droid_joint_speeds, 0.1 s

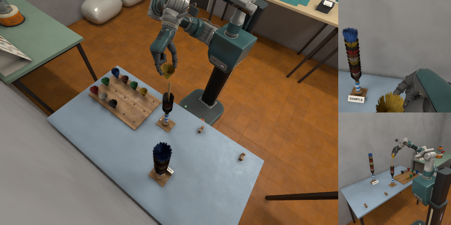R joints 120 28 -76 83 -91 83 -107, 575 20 449, 5 44 -89, 100 -9 1, 32, tips 15 14 125, 15 79 126, 6 44 70, -10 41 62, -22 39 57. Torso joints 505. Base. Camera 904 332 898, -38 -32 -87, -72 69 6

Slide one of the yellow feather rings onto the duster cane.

[-0.01, -0.11, -0.02, -0.03, -0.04, -0.03, 0.08, 0.82, 0.000, 0.000, 0.000, 0.000, 0.000, 0.000, 0.000, 0.000, 0.000, 0.000, 0.000, 0.000, 0.000, 0.000, 0.000, 0.000, 0.000, 0.000, 0.00]
